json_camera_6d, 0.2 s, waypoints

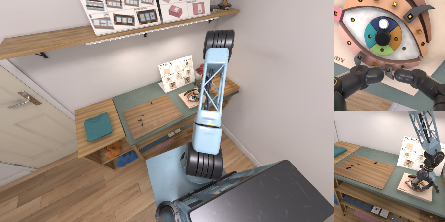R 345 -140 1159, 0 60 80, 61 -63 47, 15, tips 0 -20 158, 30 116 164, 0 18 160, -30 116 164. Camera 904, 0 -59 -81
{"arm": {"position": [0.345, -0.140, 1.159], "rotation": [-0.789, -0.489, 0.371, 0.614, -0.631, 0.474], "gripper": 0.015, "thumb": [0.000, -0.020, 0.158], "index": [0.030, 0.116, 0.164], "middle": [0.000, 0.018, 0.160], "ring": [-0.030, 0.116, 0.164]}}

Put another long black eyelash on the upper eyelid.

{"arm": {"position": [0.345, -0.140, 1.157], "rotation": [-0.789, -0.489, 0.371, 0.614, -0.631, 0.474], "gripper": 0.015, "thumb": [0.000, -0.020, 0.158], "index": [0.030, 0.124, 0.158], "middle": [0.000, 0.017, 0.160], "ring": [-0.030, 0.124, 0.158]}}
